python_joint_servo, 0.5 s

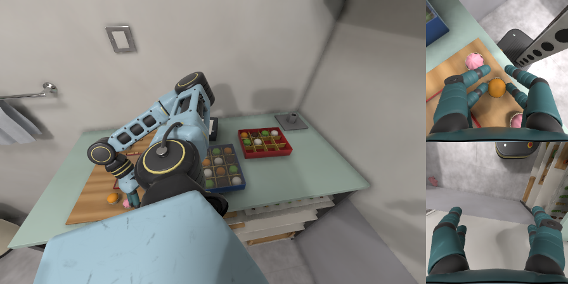R joints 111 46 -97 96 -74 97 139, 484 -204 243, 0 0 -100, 0 100 0, 112, tips 19 -66 131, 19 66 131, -19 66 131, -19 -66 131. L joints 96 61 108 127 74 87 35, -26 375 49, 35 -42 -84, -77 -64 0, 22, tips 19 20 130, 19 -18 130, -19 -24 131, -19 24 131. Torso joints 677. Base. Head 70 44. Camera 81 77 560, 25 67 -70, 94 -35 0
right.servo_j([1.945, 0.810, -1.689, 1.669, -1.298, 1.699, 2.433])
right.gripper.move(0.112)
right.move_thumb(0.019, -0.066, 0.131)
right.move_index(0.019, 0.066, 0.131)
right.move_middle(-0.019, 0.066, 0.131)
right.move_ring(-0.019, -0.066, 0.131)
left.servo_j([1.681, 1.070, 1.893, 2.219, 1.296, 1.523, 0.616])
left.gripper.move(0.022)
left.move_thumb(0.019, 0.020, 0.130)
left.move_index(0.019, -0.018, 0.130)
left.move_middle(-0.019, -0.024, 0.131)
left.move_ring(-0.019, 0.024, 0.131)
torso.move(0.677)
base.move(0.000, 0.000, 0.000)
head.move(1.215, 0.771)

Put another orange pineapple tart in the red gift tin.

right.servo_j([1.945, 0.809, -1.689, 1.668, -1.298, 1.699, 2.433])
left.servo_j([1.658, 0.972, 1.748, 2.279, 1.220, 1.676, 0.600])
left.gripper.move(0.019)
left.move_thumb(0.019, 0.019, 0.130)
left.move_index(0.019, -0.017, 0.129)
left.move_middle(-0.019, -0.016, 0.129)
left.move_ring(-0.019, 0.016, 0.129)
head.move(1.212, 0.771)
